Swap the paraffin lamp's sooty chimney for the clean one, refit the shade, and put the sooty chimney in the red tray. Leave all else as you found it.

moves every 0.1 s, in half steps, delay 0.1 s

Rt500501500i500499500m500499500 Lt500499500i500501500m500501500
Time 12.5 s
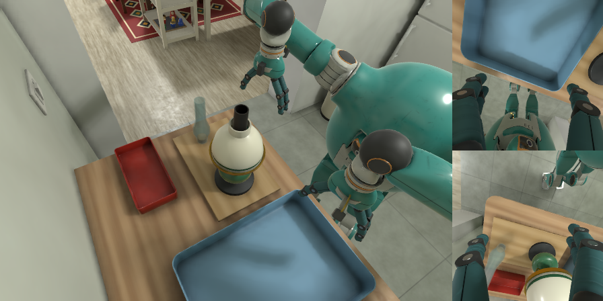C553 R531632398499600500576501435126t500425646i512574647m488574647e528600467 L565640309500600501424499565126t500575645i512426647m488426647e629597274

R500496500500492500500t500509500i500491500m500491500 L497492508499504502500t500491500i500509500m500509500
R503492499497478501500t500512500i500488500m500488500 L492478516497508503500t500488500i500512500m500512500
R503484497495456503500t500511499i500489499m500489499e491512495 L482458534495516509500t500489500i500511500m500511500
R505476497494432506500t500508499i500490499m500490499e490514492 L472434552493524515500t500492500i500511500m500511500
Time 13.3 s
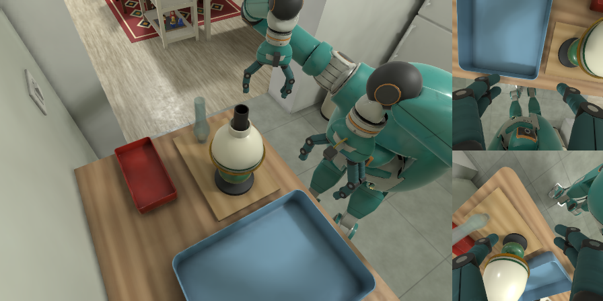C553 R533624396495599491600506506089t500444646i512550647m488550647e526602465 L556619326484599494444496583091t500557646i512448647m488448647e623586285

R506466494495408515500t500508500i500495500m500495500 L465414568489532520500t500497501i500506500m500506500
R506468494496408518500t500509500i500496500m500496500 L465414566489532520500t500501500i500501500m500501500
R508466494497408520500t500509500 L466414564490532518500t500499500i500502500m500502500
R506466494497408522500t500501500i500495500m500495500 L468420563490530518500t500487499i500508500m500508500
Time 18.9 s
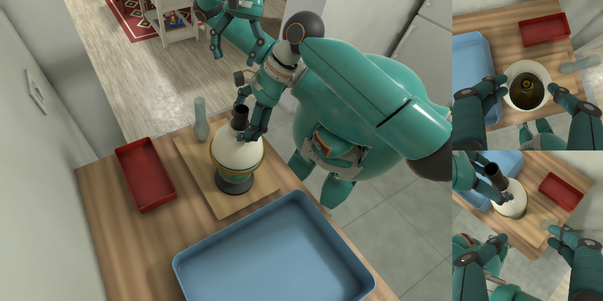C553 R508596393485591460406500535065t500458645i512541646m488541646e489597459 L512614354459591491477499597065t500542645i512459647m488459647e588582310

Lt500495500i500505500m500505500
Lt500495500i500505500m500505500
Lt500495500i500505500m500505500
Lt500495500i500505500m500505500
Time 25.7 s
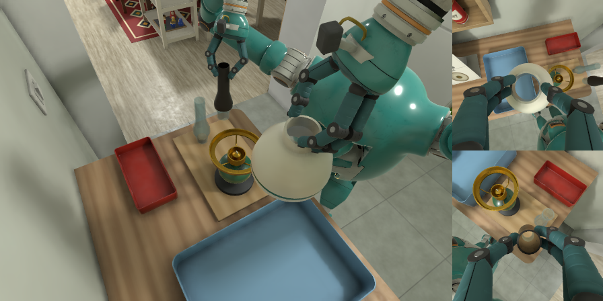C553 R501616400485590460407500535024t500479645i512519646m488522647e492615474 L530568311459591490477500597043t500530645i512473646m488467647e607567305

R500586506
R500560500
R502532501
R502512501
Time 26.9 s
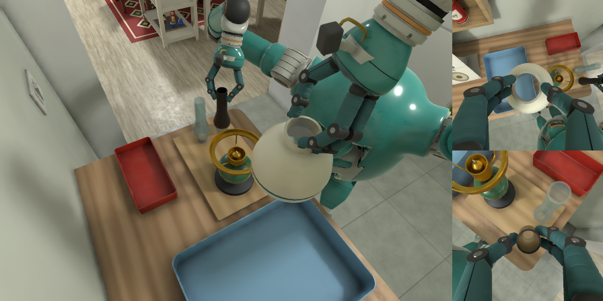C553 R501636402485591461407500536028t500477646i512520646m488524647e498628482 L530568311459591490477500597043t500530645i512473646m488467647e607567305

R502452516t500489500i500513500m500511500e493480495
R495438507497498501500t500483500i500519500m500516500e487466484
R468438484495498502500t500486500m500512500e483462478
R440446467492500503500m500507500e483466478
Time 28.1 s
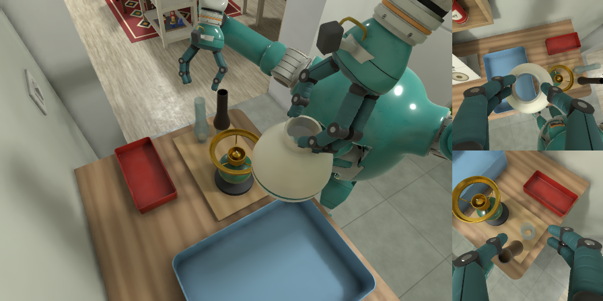C553 R486619396483587453406500534065t500458646i512541646m488540647e494620477 L530568311459591490477500597043t500530645i512473646m488467647e607567305

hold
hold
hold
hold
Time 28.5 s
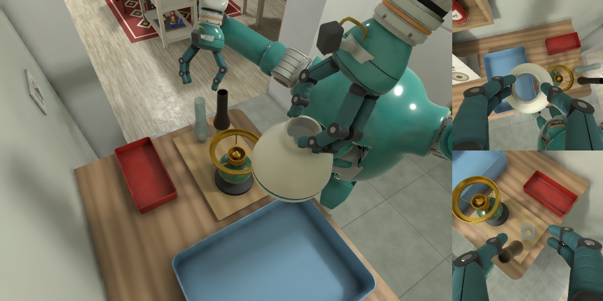C553 R486619396483587453406500535065t500458646i512541646m488540647e494620477 L530568311459591490477500597043t500530645i512473646m488467647e607567305

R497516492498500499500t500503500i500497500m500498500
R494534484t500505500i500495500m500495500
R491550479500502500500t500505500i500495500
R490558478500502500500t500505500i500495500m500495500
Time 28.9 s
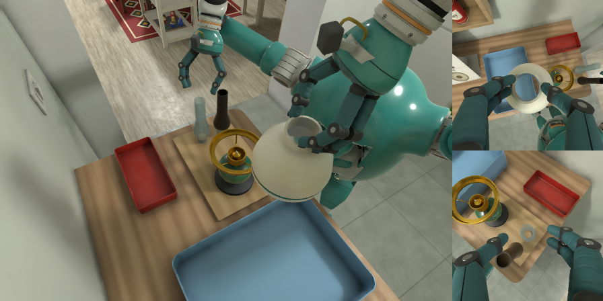C553 R485622394483586453406500535061t500460646i512539646m488539647e494621478 L530568311459591490477500597043t500530645i512473646m488467647e607567305

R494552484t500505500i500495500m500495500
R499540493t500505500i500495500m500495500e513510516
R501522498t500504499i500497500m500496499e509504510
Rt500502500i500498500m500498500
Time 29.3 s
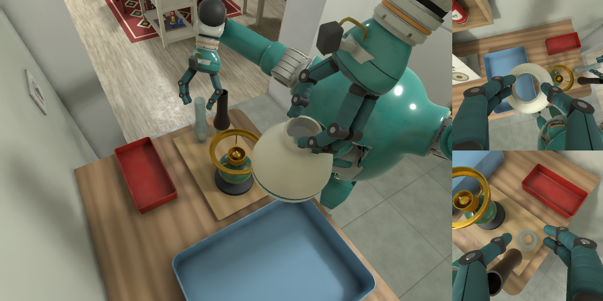C553 R484634391483587453406500535049t500466646i512533647m488533647e496624480 L530568311459591490477500597043t500530645i512473646m488467647e607567305

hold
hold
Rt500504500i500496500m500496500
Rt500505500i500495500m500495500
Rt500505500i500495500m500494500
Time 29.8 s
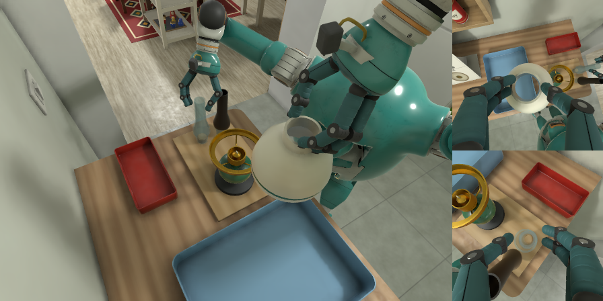C553 R484634391483587453406500535044t500469646i512531647m488530647e497624481 L530568311459591490477500597043t500530645i512473646m488467647e607567305

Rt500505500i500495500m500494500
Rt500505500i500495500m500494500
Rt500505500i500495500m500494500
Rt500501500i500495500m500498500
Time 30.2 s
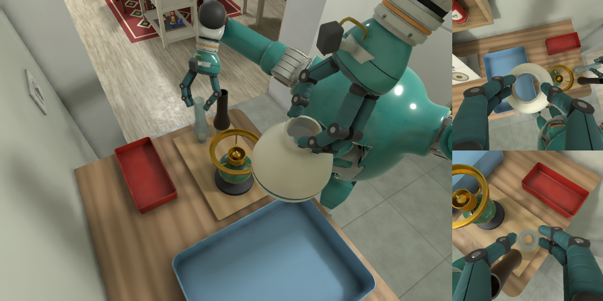C553 R484634391483587453406500535031t500475646i512524647m488523647e497624481 L530568311459591490477500597043t500530645i512473646m488467647e607567305

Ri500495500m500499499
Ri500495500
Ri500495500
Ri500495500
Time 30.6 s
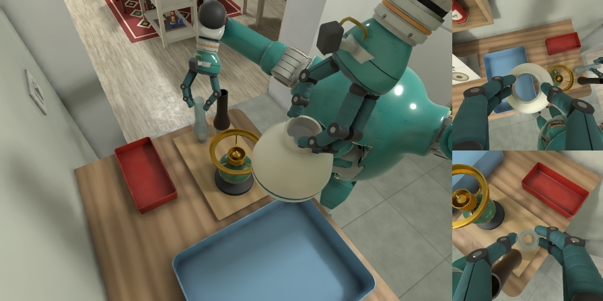C553 R484634391483587453406500535028t500475646i512519647m488523647e496624481 L530568311459591490477500597043t500530645i512473646m488467647e607567305

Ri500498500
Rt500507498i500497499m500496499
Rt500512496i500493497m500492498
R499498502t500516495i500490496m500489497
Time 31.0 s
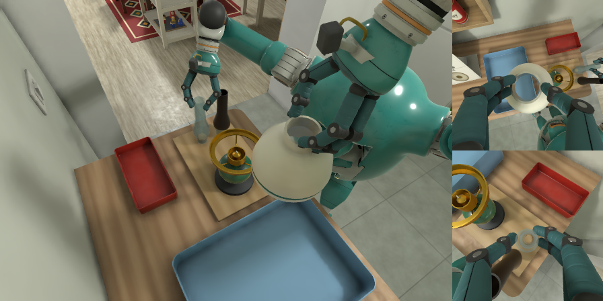C553 R484634391483587453406500535026t500476646i512516647m488522646e496624481 L530568311459591490477500597043t500530645i512473646m488467647e607567305

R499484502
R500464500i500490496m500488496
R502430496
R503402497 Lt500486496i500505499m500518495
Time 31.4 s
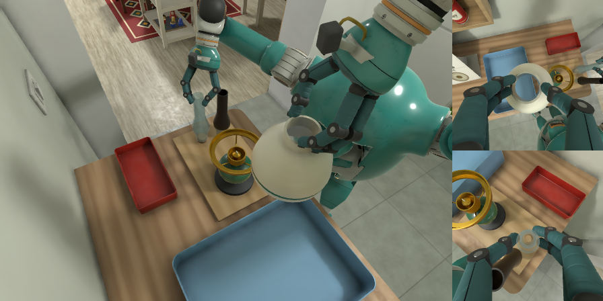C553 R484629391483587453406500535023t500478645i512516646m488522646e495623479 L530568311459591490477500597043t500530645i512473646m488467647e607567305

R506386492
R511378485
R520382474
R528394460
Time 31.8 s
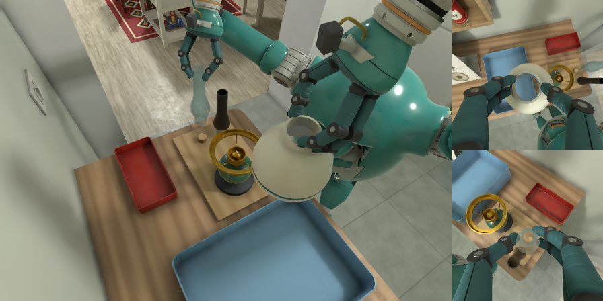C553 R485603388483586453406501535023t500478645i512516646m488522646e489609468 L530568311459591490477500597043t500530645i512473646m488467647e607566305

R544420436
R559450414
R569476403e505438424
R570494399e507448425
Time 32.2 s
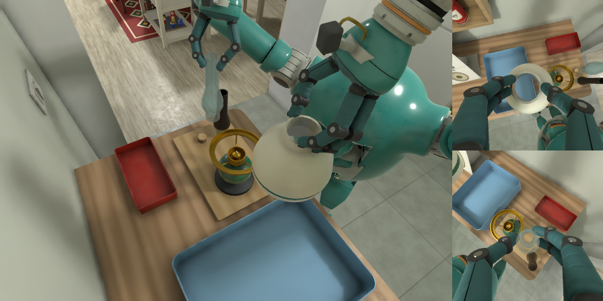C553 R496588373483587453406501535023t500478645i512516646m488522646e489591452 L530568311459591490477500597043t500530645i512473646m488467647e607567305

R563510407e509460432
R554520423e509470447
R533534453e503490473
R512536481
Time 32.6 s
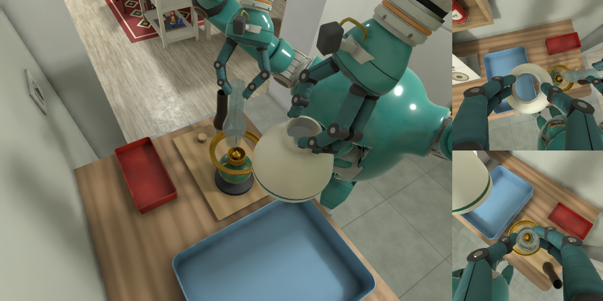C553 R509591354483587453406500535023t500478645i512516646m488522646e490582437 L530568311459591490477500597043t500530645i512473646m488467647e607567305

R501524498
hold
hold
hold
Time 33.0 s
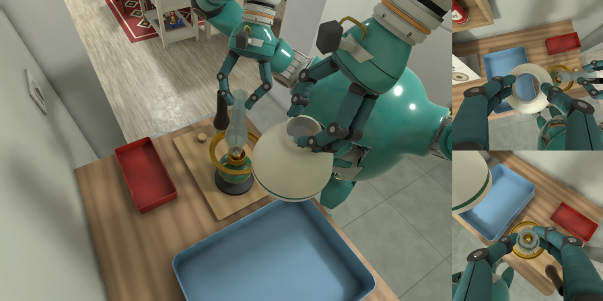C553 R510595353483586453406501535023t500478645i512516646m488522646e490583437 L530568311459591490477500597043t500530645i512473646m488467647e607567305

R503508497504500500500
R507516494509500499500
R506516496507500499500
R503510499
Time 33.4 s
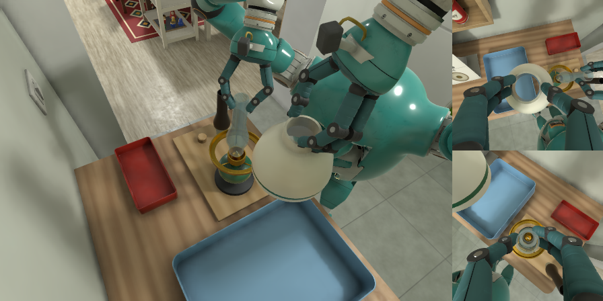C553 R511597352484588456406500535023t500478645i512515646m488522646e490582435 L530568311459591490477500597043t500530645i512473646m488467647e607567305

R500508500
R500506500
hold
hold
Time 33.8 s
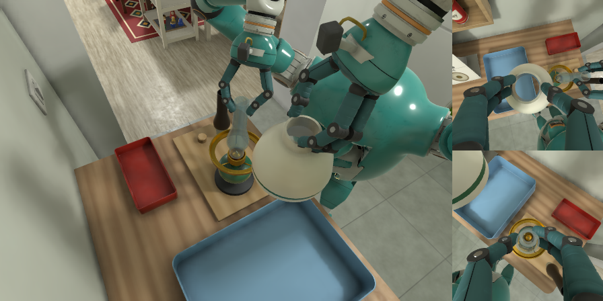C553 R511599352484589457406500535023t500478645i512515646m488522646e490582435 L530568311459591490477500597043t500530645i512473646m488467647e607567305

hold
R501502503502500501500
R501506503
R500510500503500499500
R500510500
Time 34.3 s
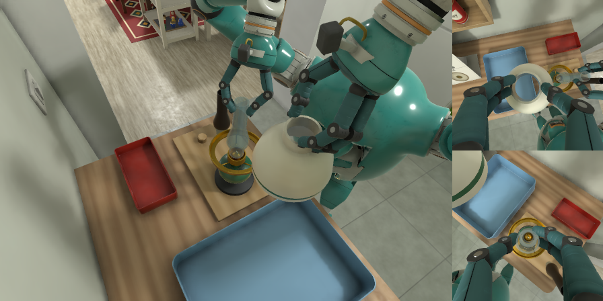C553 R511600352483589457406499535023t500478645i512516646m488522646e490582435 L530568311459591490477500597043t500530645i512473646m488467647e607567305

R500510500
R500512500
R500512500
R500510500
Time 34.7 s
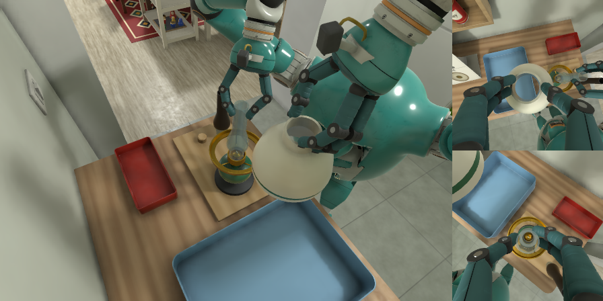C553 R511602352484589458406500535023t500478645i512515646m488522646e490583436 L530568311459591490477500597043t500530645i512473646m488467647e607567305

R500510500
R502510501
R502510501
R499510502
